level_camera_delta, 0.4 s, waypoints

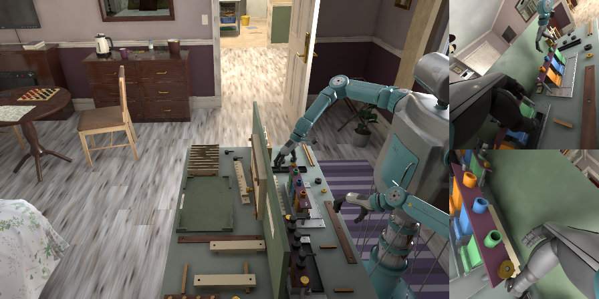R 297 921 1289, 0 100 0, -87 0 -49, 80, tips 14 -5 121, 21 89 125, 4 89 125. L 448 836 845, -16 98 14, 75 21 -63, 58, tips 15 -10 124, 22 -83 126, 4 -83 125. Base. Camera 1050, -1 54 84, 100 2 0

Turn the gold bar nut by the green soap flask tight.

R500500501500500500478t502512504i500500500m500500500 L500500501500500500501t500500500i500500500m500500500 B500500500
